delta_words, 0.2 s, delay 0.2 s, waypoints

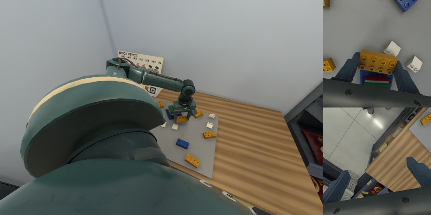R 326 185 -14, 0 100 0, -50 0 87, 110. L 116 496 432, -1 100 0, -100 -1 -9, 63. Base. Head 60 43. Camera 573, 0 69 73, 100 0 0

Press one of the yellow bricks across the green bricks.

R right 0 L left 14 up 14 away 48 ccw 4 close 9 B500500500 E499500
